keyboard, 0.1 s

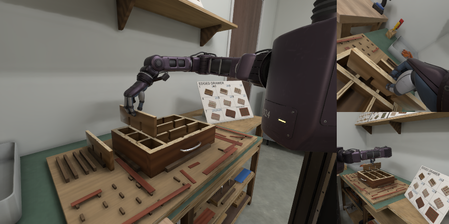R -120 142 548, -1 100 0, -73 -1 -68, 7, tips 12 29 104, 20 48 106, 5 49 105, -9 36 47, -18 35 42. Base. Camera 322, 0 25 97, 100 0 0

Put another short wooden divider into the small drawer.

> d21 f1 w10 x7
